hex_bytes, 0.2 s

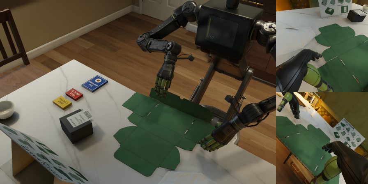R 150 869 1064, -9 97 -21, -33 -23 -92, 96, tips 15 -12 123, 21 104 125, 4 106 125, -13 106 122, -28 102 104. L 324 905 797, -27 82 51, 70 -20 69, 96, tips 15 12 123, 21 -104 125, 4 -106 125, -13 -107 121, -28 -104 102. Base. Camera 1713, 0 64 77, 100 -1 0

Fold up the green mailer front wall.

6678AA78E8FA7EF8DE0008008008008008008008008008008008008008008008007F882782A89967B7A6000800800800800800800800800800800800800800800800800800800
